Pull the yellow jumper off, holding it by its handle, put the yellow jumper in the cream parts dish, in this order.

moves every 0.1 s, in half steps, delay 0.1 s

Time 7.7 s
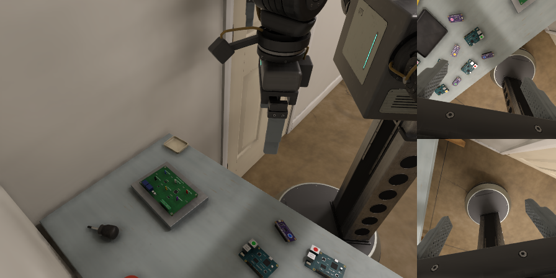C543 R528577466500600500511500599110e585487503 L521577337500600500511500599110e582500316

hold
L501500498
L500500489501500503500
L501500474502498505500
L502502457505496509500
L504506441508496512500
L506514426508496517500
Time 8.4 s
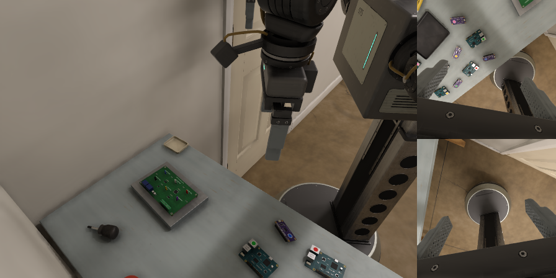C543 R528577466500600500511500599110e585487503 L521577334498600501510499600110e585502312

L509524416509496519500
L511536411509496519500
L510550413512498518500
L509568421512502518500
L503586434512504518500
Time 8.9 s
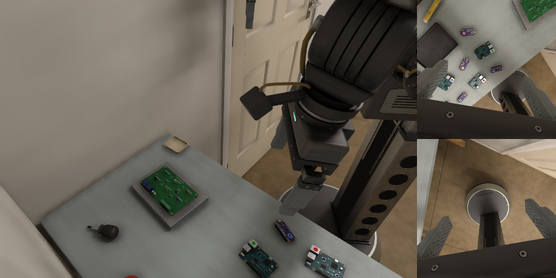C543 R528577466500600500510500599110e585487503 L523584312482598510507491599110e598516294

L496600455512508518500
L486610476510512517500
L475614502509518515500e495636456
L463614530507524514500e475642467
L452610555506528516500e455640482
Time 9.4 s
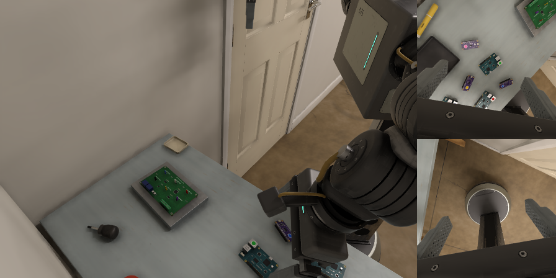C543 R528577466500600500510500599110e585487503 L522606302469593521516483597110e604548278

L445600576502530516500
L439586593500534515500e426614509
L439570604498536514500e419598521
L436550610495536515500e415580530
L443538608493534516500e419564534
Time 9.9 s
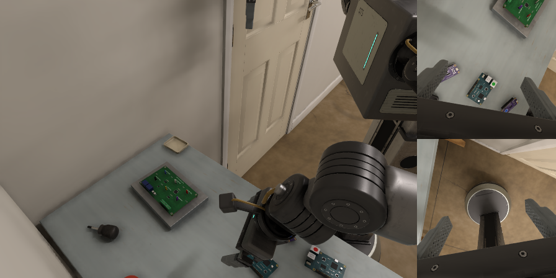C543 R528577466500600500511500599110e585487503 L508632321465587534546484588110e589578278

L451526601493532516500e427550536
L459516589494530515500e434534534
L467508575493524512500e445524530
L475502557493518510500e456516526
L483500538497512507500e473508517
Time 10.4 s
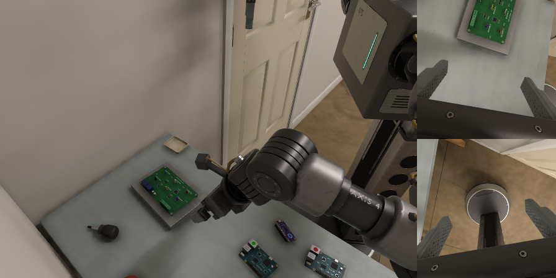C543 R528577466500600500511500599110e585487503 L496639345464585538569496573110e571590287

L491500520498506504500
hold
hold
hold
hold
L492502508497500497484
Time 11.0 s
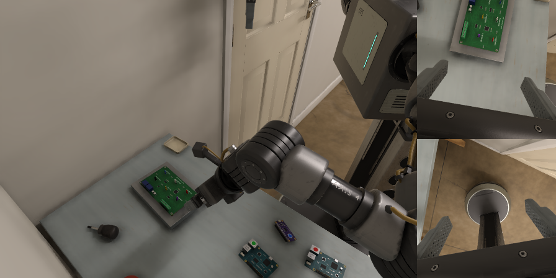C543 R528577466500600500510500599110e585487503 L493639350464585538573500569110e567591289

L480506515494500493468e461500524
L460512531488500488500e427488546
L444518543481500483468e399476571
L430522554477500479500e382462594
L424526558474500475481e377450616
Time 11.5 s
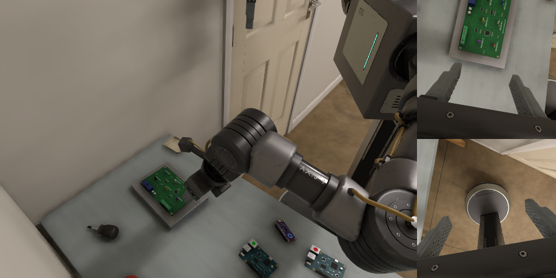C543 R528577466500600500511500599110e585487503 L487641355470590532573499568065e554589298

L425528556473500477500e384444630
L427532555473500477482e393444647
L437538549475500478500e410452655
L445544541476500481482e427464660
L458544530480500485500e452480643
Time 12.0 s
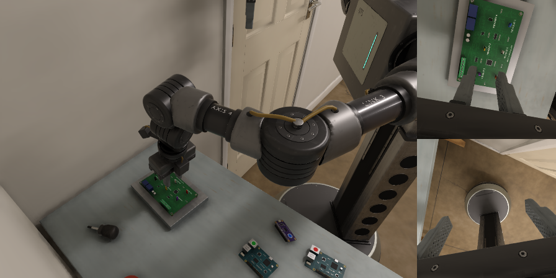C543 R528577466500600500510500599110e585487503 L470648368488598514573499568030e527577330

L471542520485500489500e471496620
L487532510490500493500e482504580
L495522502493500497500e492508547
L499510497e496502518
Le498500504
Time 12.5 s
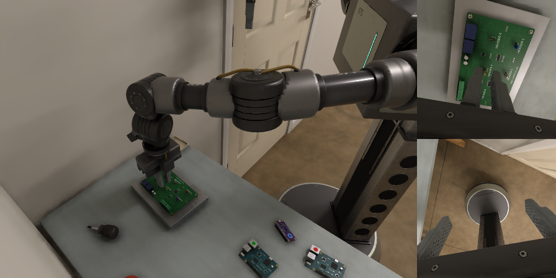C543 R528577466500600500510500599110e585487503 L463658373500600501573500568014e519575356

hold
hold
hold
L502508501
L502516501
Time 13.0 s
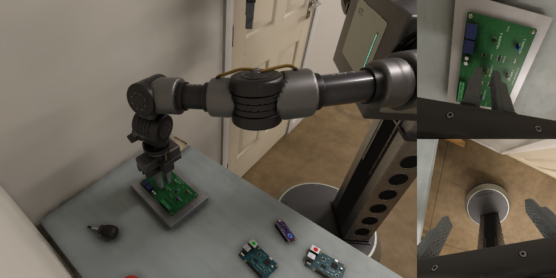C543 R528577466500600500511500599110e585487503 L462658373500600500573500568014e519575357

L503518499
L500514500e498500504
Re500500500 L500508500e499494506
Le497494501
L502502501
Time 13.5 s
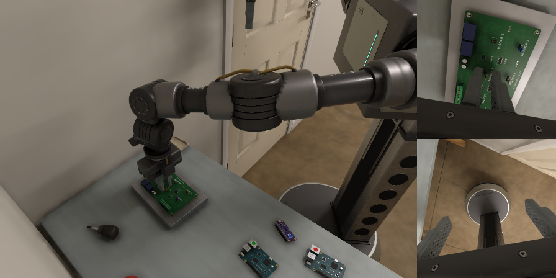C543 R528577466500600500511500599110e584486503 L463662373500600500573500568014e519576357

L500500500500500500500
hold
L500500500500500500486
hold
L500498500
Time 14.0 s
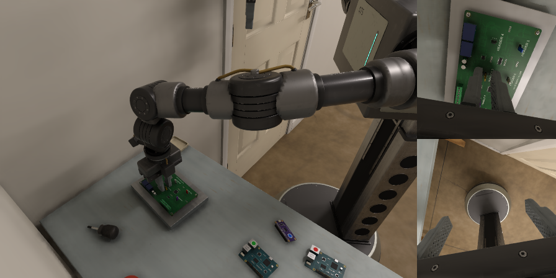C543 R528577466500600500511500599110e584486503 L463662373500600500573500568010e519576357

hold
hold
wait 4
L502496501
hold
hold
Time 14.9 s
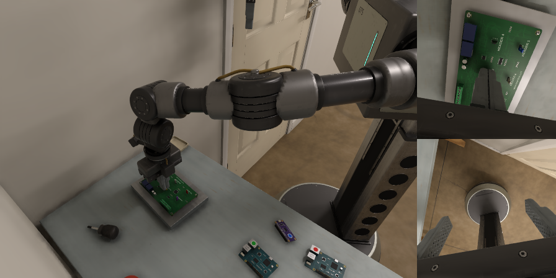C543 R528577466500600500511500599110e584486503 L463662373500600500573500568000e519576357

hold
L501496503
L501492503e498488499
L501486503e499482497
L502482501e498480495
L502476501e500478496
L503474499e500478496
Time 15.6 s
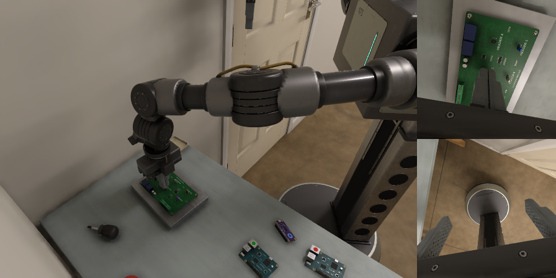C543 R528577466500600500510500599110e585486503 L463660373500600500573500568000e519573356

Re503504499 L500474500e501476498
L500478500e502478496
L501488498
L500490500
hold
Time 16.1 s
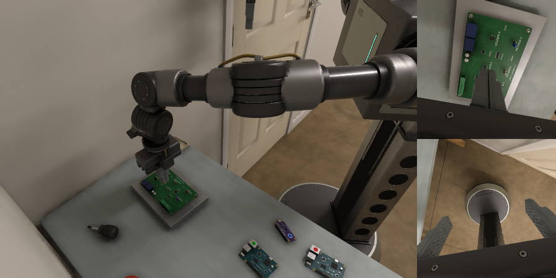C543 R528577466500600500510500599110e585487503 L463654373500600500573500568000e519568355

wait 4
L501500498
hold
hold
hold
L501498513
L502496529502500501500
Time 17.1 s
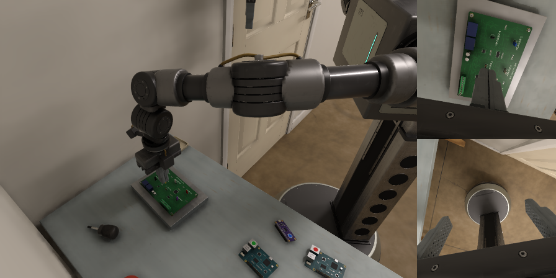C543 R528577466500600500510500599110e585487503 L463654373500600500573500568000e519568355

L503492558503500503500
L506490581505500504500
L507492604507500505500
L510494611507500505500
L510498616506500507500
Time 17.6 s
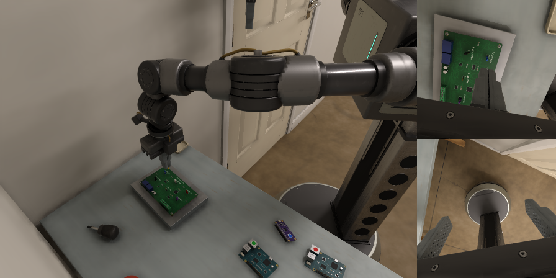C543 R528577466500600500511500599110e585487503 L464653386498600503573500568000e519568360

L509504618506500507500
L508512615508500506500
L507520608508500506500
L506534595507500505500e504522556
Re499498502 L505548572506500507500e504530545
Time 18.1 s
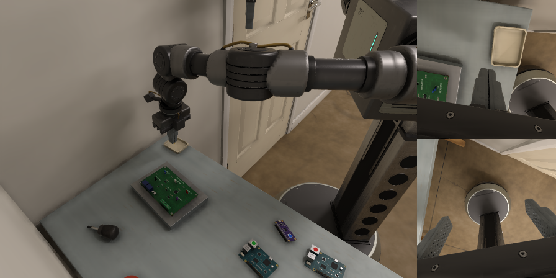C543 R528577466500600500511500599110e585487502 L466655417492599509573500568000e518571375

L504554545
L502550521505500504500
L502544505
L500526500
L500514500502500501500
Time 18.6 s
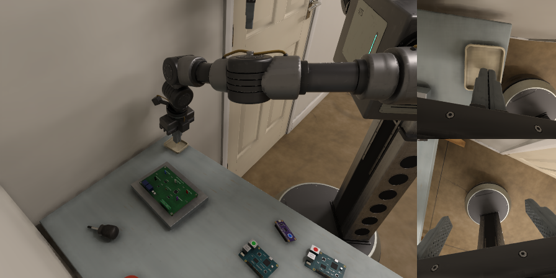C543 R528577466500600500511500599110e585487503 L467667427489599512573500568000e519579381

L500508500
L500504500
hold
hold
hold
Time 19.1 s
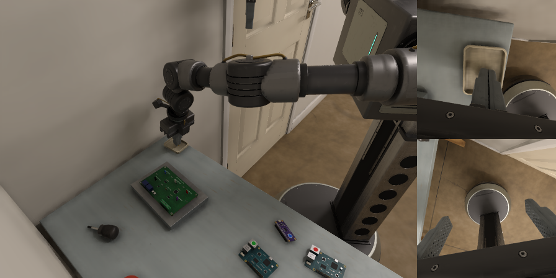C543 R528577466500600500511500599110e585487503 L467669427488599513573500568000e519581381

hold
L500498500500500500518
hold
hold
hold
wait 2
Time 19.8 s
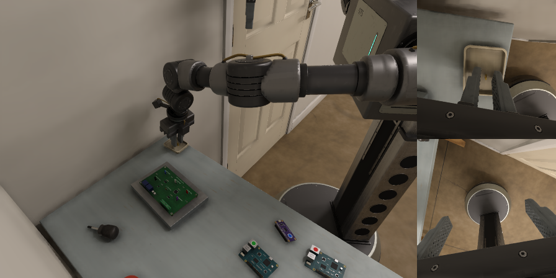C543 R528577466500600500511500599110e585487503 L467669427488599513573500568018e519581381

L501494498
L503480499
L503458497
L504432495
L504416495500500500522
L507412494
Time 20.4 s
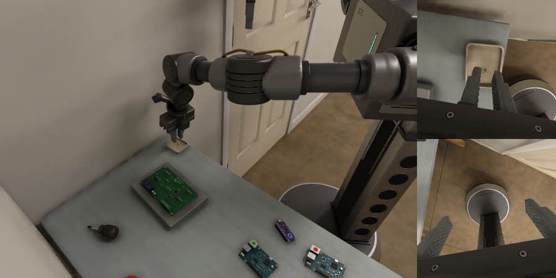C543 R528577466500600500511500599110e585487503 L467661427488598513573500568018e518576378

L506422496500500500540
L502440495500500500540e501456487
L502464496500500500526
hold
hold
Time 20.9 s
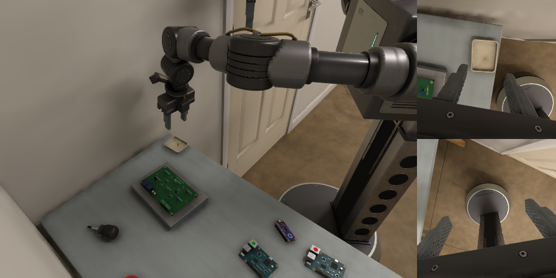C543 R528577466500600500511500599110e585487503 L468644426488598513573500568060e518564374

hold
hold
L502500501
hold
hold
hold
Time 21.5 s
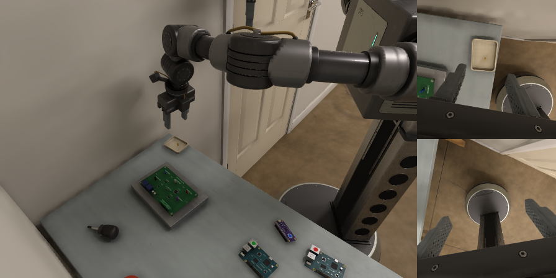C543 R528577466500600500511500599110e585487503 L468644426488598513573500568060e518564374

hold
hold
hold
hold
hold
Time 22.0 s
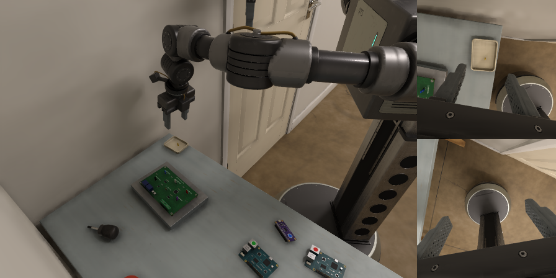C543 R528577466500600500511500599110e585487503 L468644426488598513573500568060e518564374

hold
hold
hold
hold
hold
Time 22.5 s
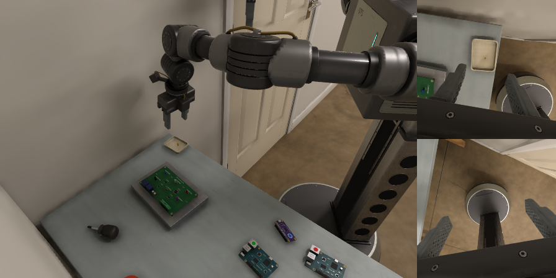C543 R528577466500600500511500599110e585487503 L468644426488598513573500568060e518564374

done
